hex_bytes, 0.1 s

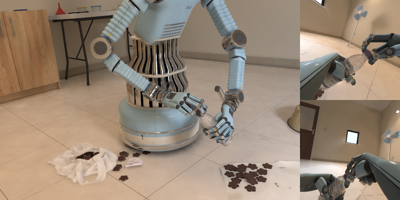R 174 418 1021, 67 74 -7, 37 -42 -83, 25, tips 15 63 127, 27 104 127, 7 103 127, -10 62 59, -22 63 51. L 208 512 1032, -85 52 -2, -4 -3 100, 7, tips 16 -70 129, 26 -99 127, 7 -89 128, -11 -98 122, -28 -126 107. Camera 739, -2 32 95, 100 7 0

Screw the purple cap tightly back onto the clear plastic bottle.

800800800800800800EA48008008008008008008008008008078127F4800800800800800800800800800FFF800800800800800800800800800800800800800800800
